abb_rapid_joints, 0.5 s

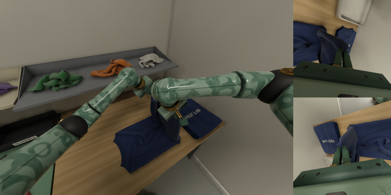R joints 100 24 -99 113 125 -133 105, 433 -142 271, 24 -39 -89, -45 76 -46, 4. L joints 64 7 -46 75 81 -86 -79, 606 -39 273, 34 -58 -74, 38 -64 67, 4. Torso joints 393. Base. Head 0 40. Camera 133 0 639, 76 0 -64, 0 -100 0
T_ROB_R: MoveAbsJ [100.0,24.3,-99.0,112.9,125.5,-132.5,105.1], vmax, fine, tool0;
T_ROB_R: g_MoveTo 4.2;
T_ROB_L: MoveAbsJ [64.0,7.4,-45.9,74.6,81.2,-85.8,-78.7], vmax, fine, tool0;
T_ROB_L: g_MoveTo 4.2;
Set_torso [392.9];
Set_base [0.0,0.0,0.0];
Set_head [0.0,40.1];

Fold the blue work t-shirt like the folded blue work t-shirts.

T_ROB_R: MoveAbsJ [97.7,29.7,-96.8,111.7,123.9,-134.2,101.6], vmax, fine, tool0;
T_ROB_R: g_MoveTo 0.0;
T_ROB_L: MoveAbsJ [68.2,-0.7,-46.1,60.3,80.3,-81.6,-86.5], vmax, fine, tool0;
T_ROB_L: g_MoveTo 0.2;
Set_torso [394.1];
Set_base [-21.8,17.5,1.9];
